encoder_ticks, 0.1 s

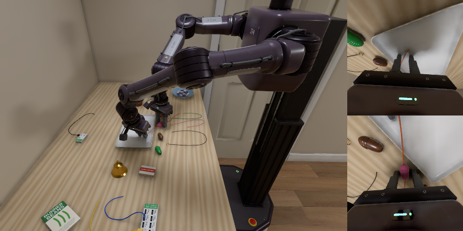R joints 89 6 -122 79 -59 6 -68, 476 -13 813, -1 0 -100, 80 -61 0, 36. L joints 87 19 -126 61 -42 37 30, 556 91 819, -17 -39 -90, 92 -39 0, 21. Torso joints 757. Base. Camera 400 776 1404, 2 -83 -56, -100 -4 3
3066,2111,663,2943,1380,2111,1275,36,3042,2260,612,2742,1566,2469,2394,21,757,0,0,2048

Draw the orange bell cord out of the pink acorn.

3066,2111,663,2942,1380,2112,1274,0,3038,2258,611,2739,1568,2468,2394,1,757,0,0,2048
